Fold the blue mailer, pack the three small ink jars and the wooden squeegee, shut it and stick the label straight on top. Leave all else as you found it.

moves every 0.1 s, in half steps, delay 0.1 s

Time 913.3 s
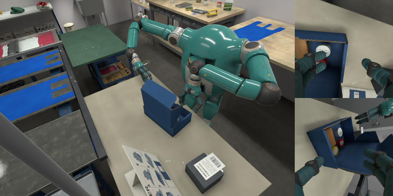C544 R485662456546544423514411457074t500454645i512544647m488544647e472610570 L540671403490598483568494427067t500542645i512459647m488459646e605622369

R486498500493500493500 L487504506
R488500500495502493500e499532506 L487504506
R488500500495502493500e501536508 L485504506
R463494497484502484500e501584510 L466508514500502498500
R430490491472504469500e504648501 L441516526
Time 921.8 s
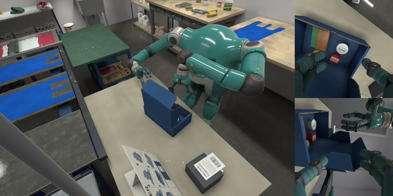C544 R485658452548503412517402506060t500461646i512538647m488538647e487671570 L529660414493599491585501448066t500542646i512459647m488459647e591614376

hold
hold
R475504495515506488500t500494500i500506500m500506500 L501480506504482501500t500506500i500494500m500494500e502484500
R450508488527514476500t500486500i500514500m500514500 L505458511510464503500t500514500i500486500m500485500e508458499
R435508484533518472500t500480500i500522500m500522500 L506446513515454504500e514452500
R429510483536520469500t500474500i500522500m500522500 L508444513517450504500e514464500
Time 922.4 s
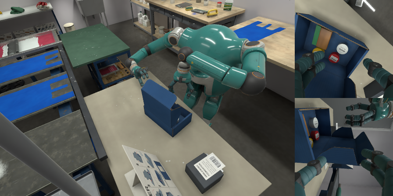C544 R477660450543510410506400492077t500452646i512546647m488546647e481663570 L529654416493600494593505464083t500551646i512451647m488450647e592608376

R429508483536520467500t500478500i500524499m500524499 L508438513517448504500
R431512478538522467500t500486500 L503444512516448502500
R447514462538522467500 L491448507517448504500
R467518444538522467500t500495499 L478456499517448504500
R477522432538522467500t500497499 L473460493517448504500
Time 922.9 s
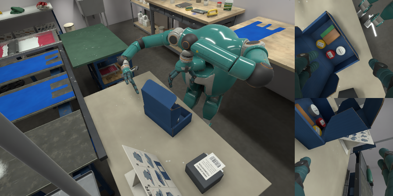C544 R460664442532531411471413459126t500427646i512574646m488574646e468644562 L529639419489599505598510515094t500556646i512445647m488445647e594600376

R479524430536522467500 L471462494517448504500
R479524430536522467500 L465462490517452504500
R481524430538522467500 L456468483515458504500
R481524430538522467500 L438478470510466501500
R483526428536520467500e479488398 L424488455510474497500
